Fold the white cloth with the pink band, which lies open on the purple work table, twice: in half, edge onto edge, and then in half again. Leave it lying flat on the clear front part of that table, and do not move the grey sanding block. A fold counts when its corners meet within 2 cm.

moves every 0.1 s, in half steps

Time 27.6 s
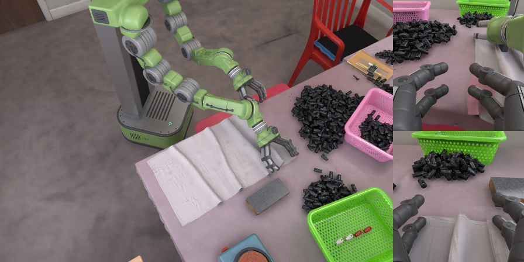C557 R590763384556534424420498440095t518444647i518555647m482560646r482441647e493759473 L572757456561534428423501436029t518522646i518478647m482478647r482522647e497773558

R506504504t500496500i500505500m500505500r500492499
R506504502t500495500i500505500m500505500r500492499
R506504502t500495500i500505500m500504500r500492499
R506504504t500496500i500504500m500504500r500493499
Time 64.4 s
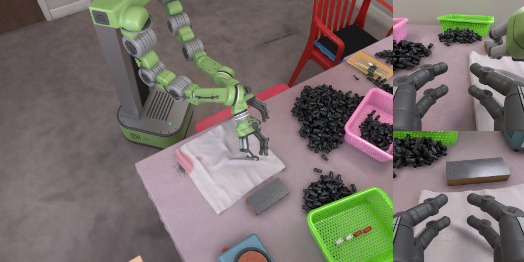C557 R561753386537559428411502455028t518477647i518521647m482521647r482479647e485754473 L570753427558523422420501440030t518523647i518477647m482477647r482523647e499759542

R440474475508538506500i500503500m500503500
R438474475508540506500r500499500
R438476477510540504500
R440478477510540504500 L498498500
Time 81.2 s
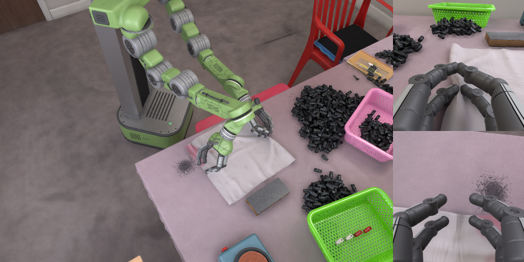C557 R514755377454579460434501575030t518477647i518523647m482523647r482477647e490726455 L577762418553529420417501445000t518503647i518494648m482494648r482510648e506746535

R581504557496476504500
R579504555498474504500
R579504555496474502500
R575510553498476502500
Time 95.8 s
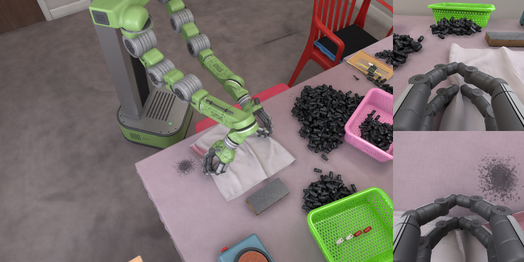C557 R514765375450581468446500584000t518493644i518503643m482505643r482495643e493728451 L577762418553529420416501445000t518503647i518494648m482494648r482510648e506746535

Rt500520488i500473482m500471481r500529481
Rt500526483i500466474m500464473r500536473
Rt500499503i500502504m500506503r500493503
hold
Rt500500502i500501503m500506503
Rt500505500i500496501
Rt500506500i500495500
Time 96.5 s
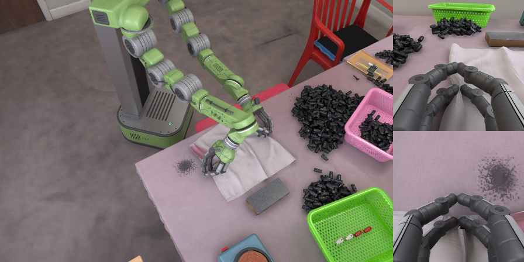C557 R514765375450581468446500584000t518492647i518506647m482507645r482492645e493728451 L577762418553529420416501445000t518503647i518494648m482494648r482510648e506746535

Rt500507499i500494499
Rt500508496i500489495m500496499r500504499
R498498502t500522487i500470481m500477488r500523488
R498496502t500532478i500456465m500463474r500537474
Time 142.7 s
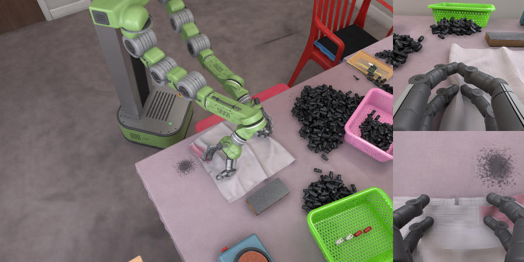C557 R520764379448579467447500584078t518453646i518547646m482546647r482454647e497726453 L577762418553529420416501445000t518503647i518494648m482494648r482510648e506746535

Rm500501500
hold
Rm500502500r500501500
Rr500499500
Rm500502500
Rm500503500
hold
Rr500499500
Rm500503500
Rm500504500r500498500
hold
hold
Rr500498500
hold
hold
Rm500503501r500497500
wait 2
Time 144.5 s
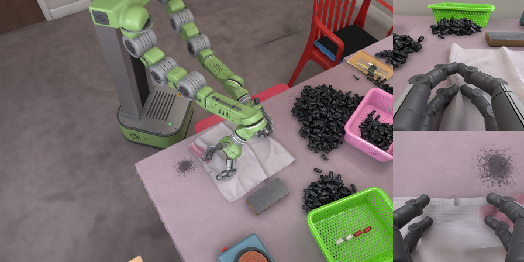C557 R520764379448579467447500585078t518453646i518547646m482547647r482452647e497726453 L577762418553529420416501445000t518503647i518494648m482494648r482510648e506746535

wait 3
Rm500504500
Rr500499500
Rr500501500
R496496502
R498488502500498500500t500503500i500497500m500500499r500502500
R498474502496486504500t500508500i500491500m500492500r500508500
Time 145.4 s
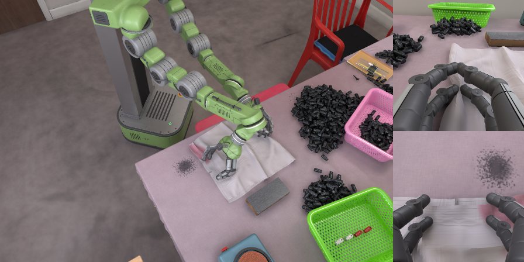C557 R520763378448579466445500584075t518454646i518546646m482548647r482453647e497726453 L577762418553529420416501445000t518503647i518494648m482494648r482510648e506746535

R498464504492472506500t500511500i500488500m500489500r500512500
R496464504490464508500t500511500i500488500m500488500r500512500
R496470504490462508500t500511500i500488500m500488500r500512500
R498480504490464508500t500511500i500488500m500488500r500512500
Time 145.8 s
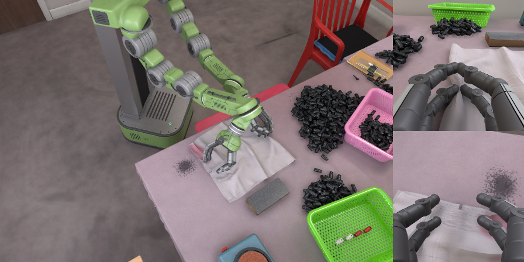C557 R520756378455573449426501567047t518469647i518531647m482534647r482467647e494732459 L577762418553529420416501445000t518503647i518494648m482494648r482510648e506746535

R500488504490464508500t500511500i500489500m500488500r500512500
R498492502488464506500t500505500i500495500m500490500r500505500
R498492502488464506500t500504500i500496500m500494500r500505500
R498492504488464506500t500503499i500495499m500495499r500505499
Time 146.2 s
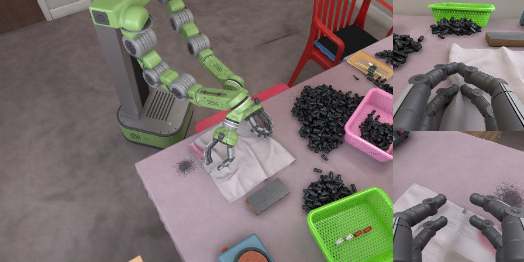C557 R520755378467567433411502546030t518477647i518523647m482523647r482476647e489743466 L577762418553529420416501445000t518503647i518494648m482494648r482510648e506746535

R498492504490464506500t500513496i500482494m500483494r500519494
R496494504490464504500t500502499i500496499m500495499r500504499
R496494502488464504500t500497501i500504501m500503501r500497501
R498496504488464504500i500509503
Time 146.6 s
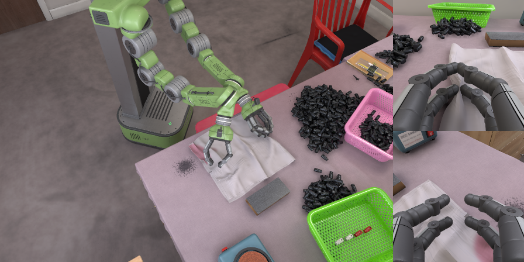C557 R520754378482561423403501524019t518481645i518516645m482517645r482483645e482753471 L577762418553529420416501445000t518503647i518494648m482494648r482510648e506746535

R498498504488464504500i500506502r500495502
R496498504486464502500
R496500502486464498500
R496502504486464496500
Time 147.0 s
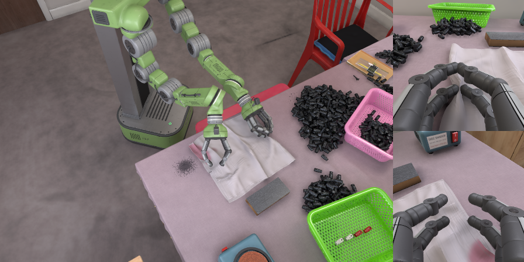C557 R521754378505553415400501495028t518478646i518522647m482521646r482478647e473761476 L577762418553529420416501445000t518503647i518494648m482494648r482510648e506746535

R496504504486464496500
R496504504486464496500
R496506502486464496500
R494506502486464496500
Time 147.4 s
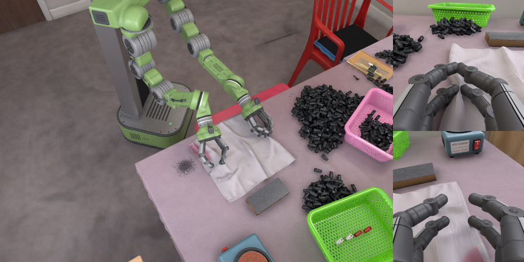C557 R521755378528544415405501470028t518478646i518522647m482521646r482478647e464769481 L577762418553529420416501445000t518503647i518494648m482494648r482510648e506746535

R494508504486464496500
R496506504486464496500
R496506504486466496500
R496502502490478496500
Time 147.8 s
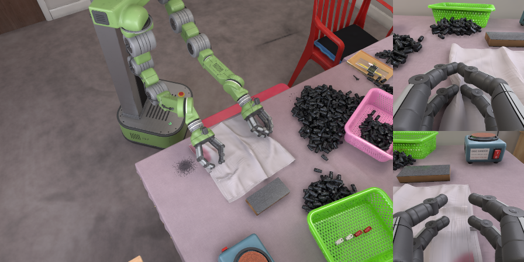C557 R521756379549535420415499448028t518478646i518522647m482522646r482478647e456775484 L577762418553529420416501445000t518503647i518494648m482494648r482510648e506746535

R498500502
hold
hold
hold
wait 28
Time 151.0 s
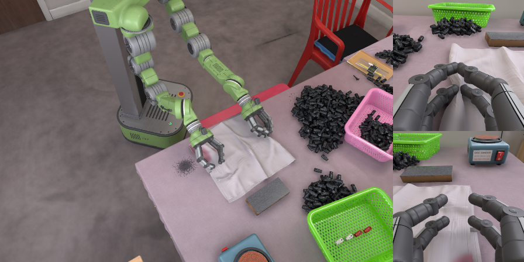C557 R521756379550534420416500447028t518478646i518522647m482522646r482478647e455775485 L577762418553529420416501445000t518503647i518494648m482494648r482510648e506746535

R494516504502500498500t500497500i500503500m500504500r500497500
R492534506502500496500t500495500i500505500m500506500r500495500
R494536506
R496526504
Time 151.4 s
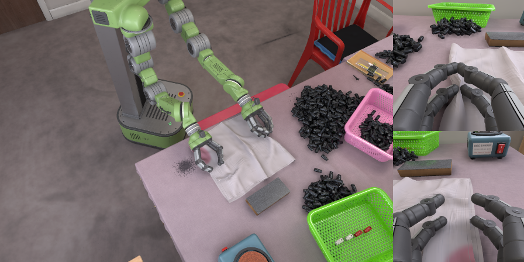C557 R520762379551534421415502447037t518473646i518526647m482527646r482474647e453778487 L577762418553529420416501445000t518503647i518494648m482494648r482510648e506746535

R498516502m500501500
R500510502t500502500i500498500m500498500r500502500
Rt500507499i500489497m500490498r500511497
Rt500501501i500498500m500499501r500502500
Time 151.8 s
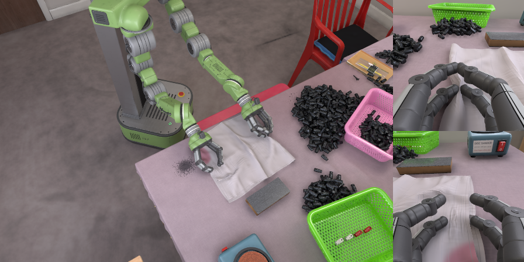C557 R520764380551534421416502447028t518477646i518521645m482523646r482478646e453779488 L577762418553529420416501445000t518503647i518494648m482494648r482510648e506746535

R502504502t500501500i500497500m500498500r500503500
Rt500510497i500486496m500486496r500515496
Rt500502500i500499501m500499501r500501501
R502502502t500502499i500497499m500496499r500504499
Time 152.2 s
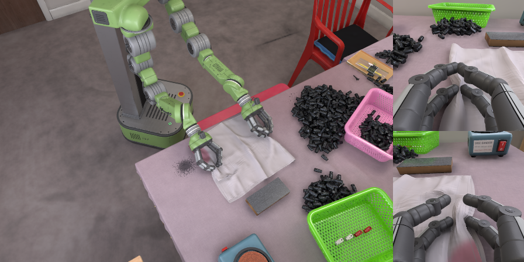C557 R520764380551534421416502447018t518481645i518516645m482518645r482484645e453779488 L577762418553529420416501445000t518503647i518494648m482494648r482510648e506746535

R502502504t500511496i500484494m500483494r500517493
Rt500502501i500499501m500498501r500501501
Rt500500502m500500502
R500500504t500497502i500502502m500501502r500499502
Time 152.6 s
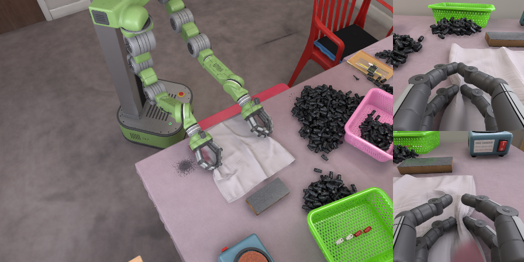C557 R521764380551534421415502447011t518485645i518512645m482512645r482489644e453779488 L577762418553529420416501445000t518503647i518494648m482494648r482510648e506746535

R502502504t500512495i500482492m500483493r500517493
Rt500503501i500497501m500499502r500501502
R502502502t500501502m500501503
Rt500499503i500504504m500505502r500495502
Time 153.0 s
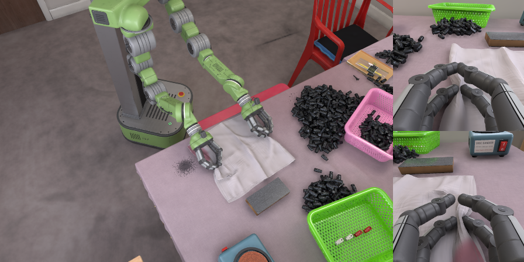C557 R521764380551534421416501447004t518488646i518508646m482510646r482491646e453779488 L577762418553529420416501445000t518503647i518494648m482494648r482510648e506746535

R502502502t500503501i500498502
Rt500505500i500496500
Rt500506500i500494500
R500502502t500506500i500494500r500497501
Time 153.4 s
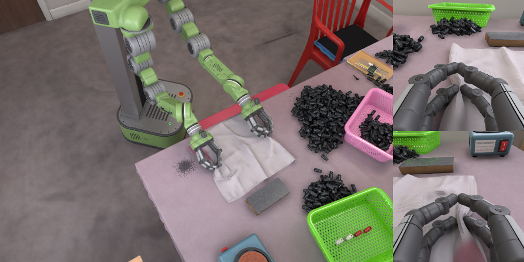C557 R521764380551534421416501447000t518493647i518506648m482512646r482489646e453779488 L577762418553529420416501445000t518503647i518494648m482494648r482510648e506746535

R500500502t500506500
R500498502t500506498i500493497m500497500r500502500
R498496502t500515492i500479488m500483493r500516493
R498492502t500526484i500463475m500468482r500532482
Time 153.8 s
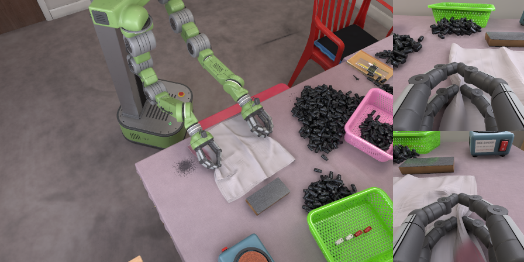C557 R521764381551534421416502446000t518495647i518505648m482508645r482492645e453779488 L577762418553529420416501445000t518503647i518494648m482494648r482510648e506746535

R498486502t500535474i500452458m500459468r500541468
R500480502m500459468r500541468
R500478502
R498480502
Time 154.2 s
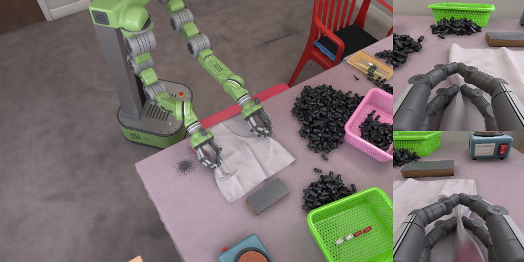C557 R522761381551534421416502447000t518497646i518505648m482508645r482493644e454778487 L577762418553529420416501445000t518503647i518494648m482494648r482510648e506746535

R498486502
hold
hold
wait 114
R498494502 L498494502
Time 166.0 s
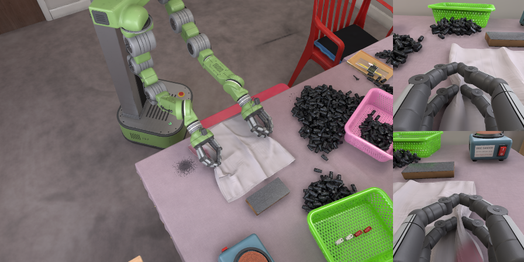C557 R521759381551534421416502447000t518497646i518505648m482508645r482493644e454777487 L577762418553529420416501445000t518503647i518494648m482494648r482510648e506746535

R496480502 L498476502
R494464500 L496458504498500498500
R494456500500500502500 L494446504
R492456500 L494450504
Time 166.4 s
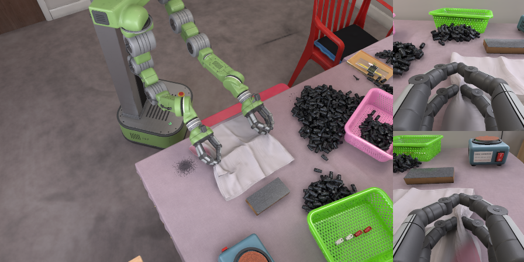C557 R521754380551534421416501446000t518497646i518505648m482508645r482493644e455775485 L577756418553528420416501445000t518503647i518494648m482494648r482510648e505745535

R492456500498500502500 L496444502
R492454502 L494446504498498500500
R490448504 L490440504
R486440504 L488438506498500498500
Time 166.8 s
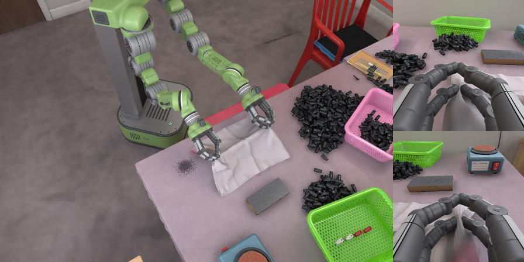C557 R519743380550534421416500446000t518497646i518505648m482508645r482493644e457772482 L575743418554527420417500444000t518503647i518494648m482494648r482510648e505742535

R484434504 L486432506
R482432506 L484434506
R480430508 L482432508
R476432510 L480432510
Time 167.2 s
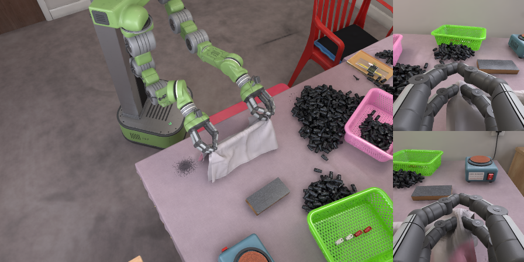C557 R515730381550534421416500446000t518497646i518505648m482508645r482493644e458766477 L572730419554526420417501445000t518503647i518494648m482495648r482510648e504739534

R468438516 L470436516498500498500
R458446529 L460446527
R445462543500502502500 L447466541
R435478553502504502500 L439478549500502500500
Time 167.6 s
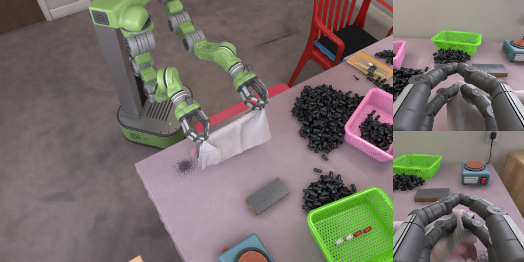C557 R506721388550534420415500447000t518497646i518505648m482508645r482493644e456762477 L563721425554525419417501445000t518503647i518494648m482495648r482510648e501740536

R431492559e472518526 L433494553e482524514
R429498561 L433498555502502500500
R429502561502504502500 L433504557
R429502561 L431504555500502500500
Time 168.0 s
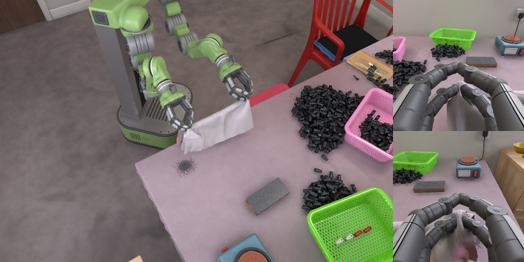C557 R492720400548535419414500449000t518497646i518505648m482508645r482493644e450765484 L550720436552526419416501446000t518503647i518494648m482495648r482510648e494749543

R429502561502504502500 L433504555
R429502561 L433502555502502502500
R429502561502502502500 L433502555
R433502557504502502500 L435502551
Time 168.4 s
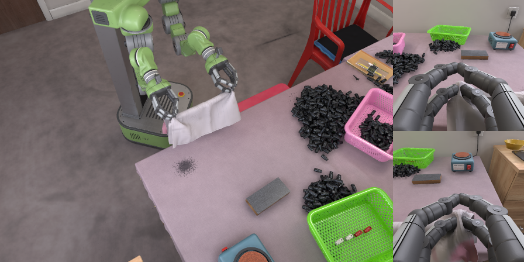C557 R478721413546536419413500450000t518497646i518505648m482508645r482493644e444768493 L536721447551527418415501447000t518503647i518494648m482495648r482510648e487757550

R456500537 L458502535
R482500514
hold
Re506516466
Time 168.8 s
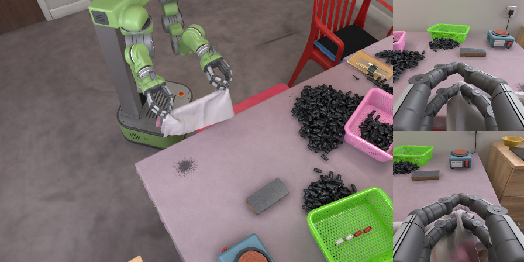C557 R474721415546538419413500451000t518497646i518505648m482508645r482493644e442768495 L533721450551527418415501447000t518503647i518494648m482495648r482510648e484759553

Re506516466
Re506514470 L498498504
Re504512476
Re504512476
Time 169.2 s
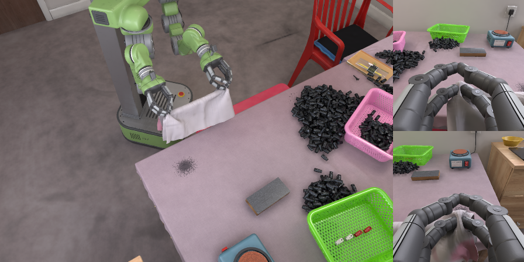C557 R474721416546538419413500451000t518497646i518505648m482508645r482493644e442769494 L532721450551527418415501447000t518503647i518494648m482495648r482510648e484759553

hold
hold
hold
hold
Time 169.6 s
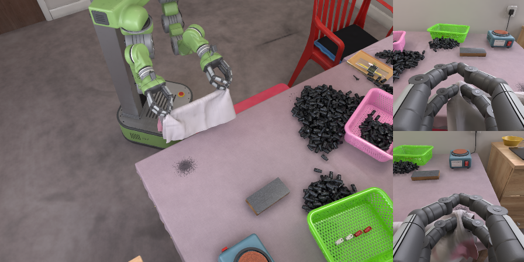C557 R474721415546538419413500451000t518497646i518505648m482508645r482493644e442769494 L532721450551527418415501447000t518503647i518494648m482495648r482510648e484759553

hold
hold
hold
hold
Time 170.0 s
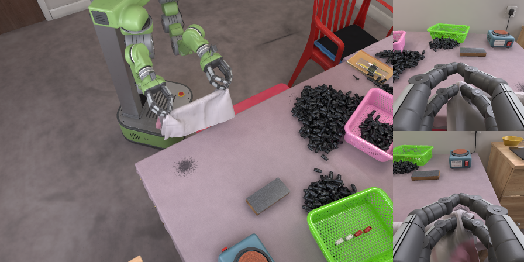C557 R474721415546538419413500451000t518497646i518505648m482508645r482493644e442769494 L532721450551527418415501447000t518503647i518494648m482495648r482510648e484759553

hold
hold
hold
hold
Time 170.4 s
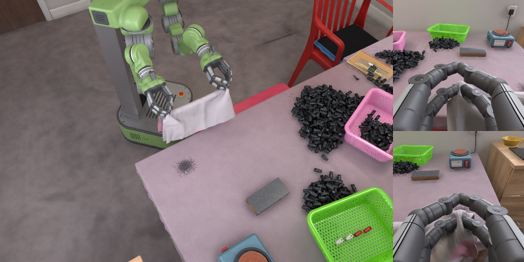C557 R474721415546538419413500451000t518497646i518505648m482508645r482493644e442769494 L532721450551527418415501447000t518503647i518494648m482495648r482510648e484759553

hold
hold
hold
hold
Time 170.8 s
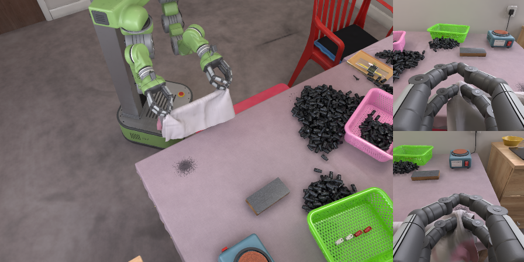C557 R474721415546538419413500451000t518497646i518505648m482508645r482493644e442769494 L532721450551527418415501447000t518503647i518494648m482495648r482510648e484759553

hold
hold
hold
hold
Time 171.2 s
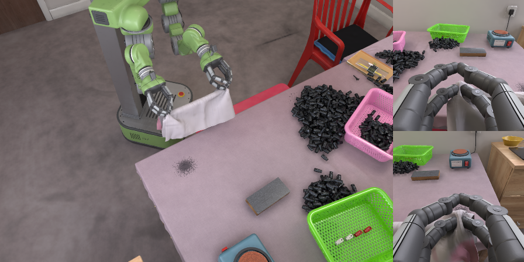C557 R474721415546538419413500451000t518497646i518505648m482508645r482493644e442769494 L532721450551527418415501447000t518503647i518494648m482495648r482510648e484759553

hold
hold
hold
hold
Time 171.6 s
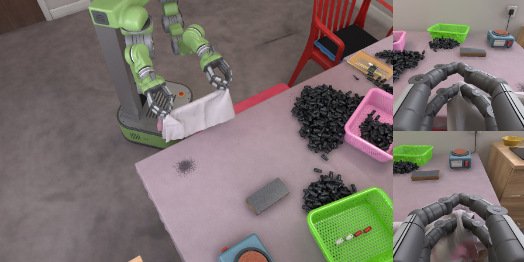C557 R474721415546538419413500451000t518497646i518505648m482508645r482493644e442769494 L532721450551527418415501447000t518503647i518494648m482495648r482510648e484759553

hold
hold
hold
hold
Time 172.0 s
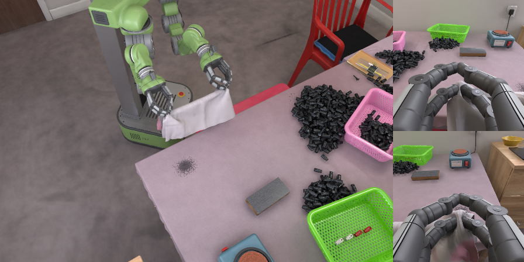C557 R474721415546538419413500451000t518497646i518505648m482508645r482493644e442769494 L532721450551527418415501447000t518503647i518494648m482495648r482510648e484759553

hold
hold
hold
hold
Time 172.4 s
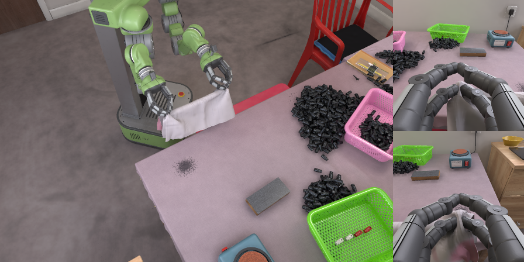C557 R474721415546538419413500451000t518497646i518505648m482508645r482493644e442769494 L532721450551527418415501447000t518503647i518494648m482495648r482510648e484759553

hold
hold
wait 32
R492498514498500498500e498512500 L492498514e500498500
R486500524496500498500 L484500528
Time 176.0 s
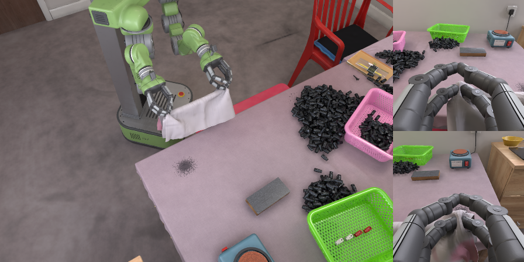C557 R474721416546537419413500451000t518497646i518505648m482508645r482493644e442769494 L532721451551527419415501447000t518503647i518494648m482495648r482510648e484759553

R482502530494502498500 L478502534
R482500528 L480500532
R488500518498500498500 L488500520
hold
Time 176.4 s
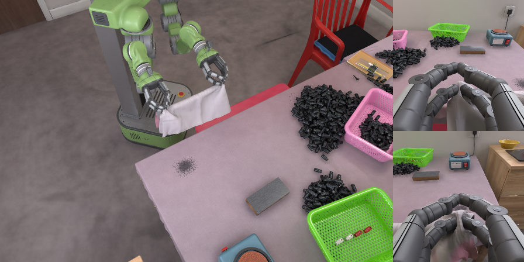C557 R471721421546534418413500451000t518497646i518505648m482508645r482493644e441773498 L529722457551527418415501447000t518503647i518494648m482495648r482510648e482762557

hold
hold
hold
L498498504
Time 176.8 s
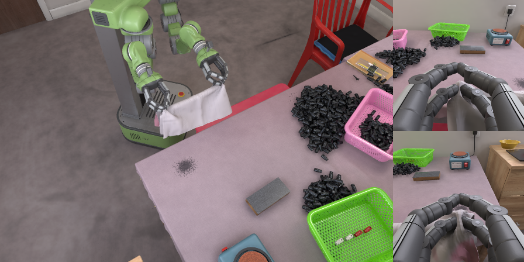C557 R471722421546534418413500451000t518497646i518505648m482508645r482493644e441773498 L529722456551527418415501447000t518503647i518494648m482495648r482510648e482762557

hold
R500504502 L498504502
R500516502e500520490 L500516502e500516502
R498532502e500538490 L500534502e500534502
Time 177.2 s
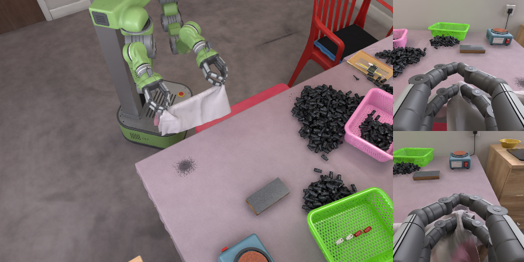C557 R471723421546534418413500451000t518497646i518505648m482508645r482493644e441774498 L529723457551527418415501447000t518503647i518494648m482495648r482510648e482763557

R498546502e500550492 L500548502e502550498
R498552502e500554498 L498550502e502554498
R500548502e500552498 L498548502e500552500
R498538502e500540498 L498536502e502542500
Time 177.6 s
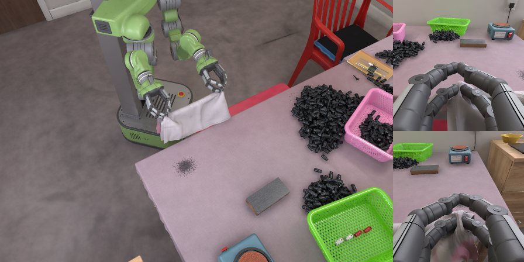C557 R471732421546534418413500451000t518497646i518505648m482508645r482493644e441785497 L529733457551527418415501447000t518503647i518494648m482495648r482510648e482774557

R498522502e500524498 L500522502e502526500
hold
hold
L498498504
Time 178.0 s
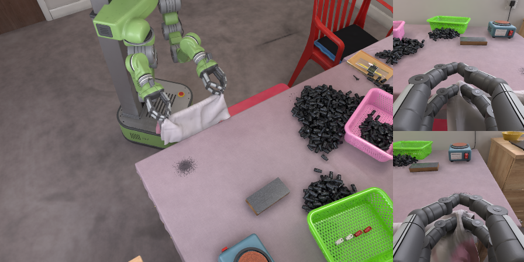C557 R471736421546534418413500451000t518497646i518505648m482508645r482493644e441788496 L529737457551527418415501447000t518503647i518494648m482495648r482510648e482777557

hold
hold
hold
hold
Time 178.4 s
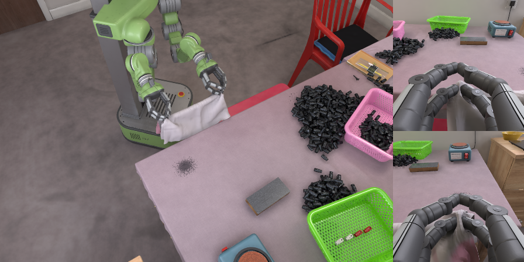C557 R471736421546534418413500451000t518497646i518505648m482508645r482493644e441788496 L529737457551527418415501447000t518503647i518494648m482495648r482510648e482777557

R514504474502500502500 L512504478
R529510446504498502500 L525508454500498500500
R539514429504498504500 L533514442
R537514429504498504500 L533514442500496500500
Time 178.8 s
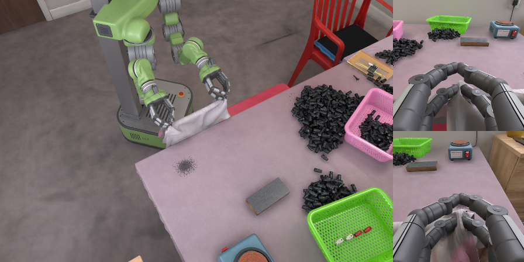C557 R475738414546536419413500450000t518497646i518505648m482508645r482493644e443786491 L532738450552527419416501446000t518503647i518494648m482495648r482510648e484775552

R537512433504498502500 L531514446
R535514434504500502500 L529514446498496500500
R533518436504500504500 L527520448498496500500
R533522440504500504500 L527522452
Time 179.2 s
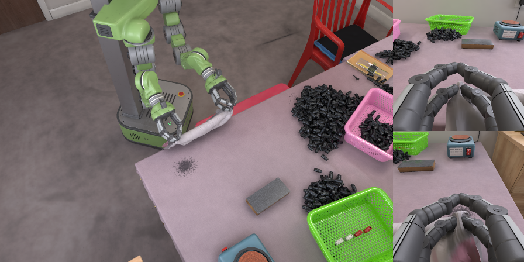C557 R482742399546541421413500450000t518497646i518505648m482508645r482493644e447784482 L538741438554527420417500444000t518503647i518494648m482495648r482510648e486771546

R531524442504498502500 L525526456498498498500
R529524444504498502500 L523526456496496498500
R529526446504500502500 L521530456496496498500
R529528446504500502500 L521528456496498498500
